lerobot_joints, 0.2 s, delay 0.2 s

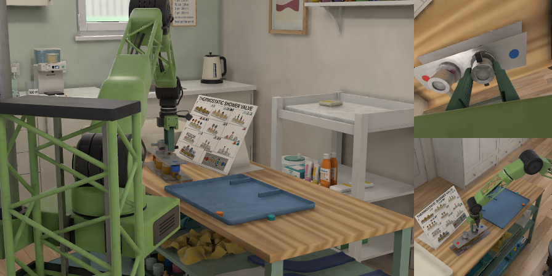R joints -16 57 75 0 47 67, 1000 266 102, 0 0 -100, -77 -63 0, 41. Torso joints 726. Base. Camera -1147 -697 628, 92 34 -20, 35 -94 0
{"j1.pos": -15.8, "j2.pos": 57.2, "j3.pos": 75.2, "j4.pos": -0.2, "j5.pos": 47.4, "j6.pos": 66.7, "grip.pos": 40, "t1.pos": 725.5, "forward.pos": 0.0, "left.pos": 0.0, "turn_left.pos": 0.0}

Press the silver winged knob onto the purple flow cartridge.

{"j1.pos": -15.8, "j2.pos": 57.3, "j3.pos": 75.3, "j4.pos": -0.2, "j5.pos": 47.3, "j6.pos": 63.7, "grip.pos": 30, "t1.pos": 725.6, "forward.pos": 0.0, "left.pos": 0.1, "turn_left.pos": 0.0}
